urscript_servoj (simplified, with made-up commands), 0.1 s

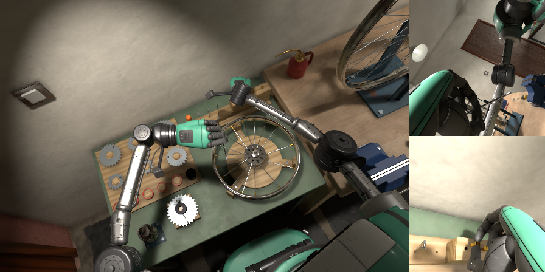R joints 75 8 -66 44 30 -71 61, 703 -115 136, 1 0 -100, 91 -41 1, 0, tips 18 35 106, 19 55 108, 6 45 64, -10 41 58, -22 41 52. L joints 95 44 -87 80 -7 76 68, 461 34 387, -1 -79 -62, 59 49 -64, 0, tips 17 -39 106, 19 -52 108, 7 -44 65, -10 -42 57, -22 -42 52. Torso joints 331. Base. Camera 141 136 1181, 40 -6 -91, -40 -91 -11
right: servoj([1.3047, 0.1411, -1.1467, 0.7666, 0.5238, -1.2380, 1.0633])
right: rq_move(254)
right: set_thumb([0.018, 0.035, 0.106])
right: set_index([0.019, 0.055, 0.108])
right: set_middle([0.006, 0.045, 0.064])
right: set_ring([-0.010, 0.041, 0.058])
right: set_little([-0.022, 0.041, 0.052])
left: servoj([1.6535, 0.7653, -1.5251, 1.3941, -0.1179, 1.3254, 1.1912])
left: rq_move(255)
left: set_thumb([0.017, -0.039, 0.106])
left: set_index([0.019, -0.052, 0.108])
left: set_middle([0.007, -0.044, 0.065])
left: set_ring([-0.010, -0.042, 0.057])
left: set_little([-0.022, -0.042, 0.052])
set_torso([0.331])
set_base([0.000, 0.000, 0.0000])

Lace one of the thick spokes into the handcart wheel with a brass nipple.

right: servoj([1.2963, 0.2373, -1.2241, 0.9509, 0.5073, -1.2054, 1.0388])
right: rq_move(255)
right: set_thumb([0.018, 0.038, 0.104])
right: set_index([0.020, 0.051, 0.106])
right: set_middle([0.006, 0.045, 0.065])
right: set_ring([-0.010, 0.042, 0.058])
right: set_little([-0.021, 0.041, 0.052])
left: servoj([1.7523, 0.7305, -1.6385, 1.3388, -0.2700, 1.3281, 1.3724])
left: set_thumb([0.018, -0.043, 0.104])
left: set_index([0.019, -0.049, 0.107])
left: set_middle([0.007, -0.045, 0.065])
left: set_ring([-0.010, -0.043, 0.057])
left: set_little([-0.021, -0.041, 0.053])
set_base([0.000, 0.000, -0.0001])
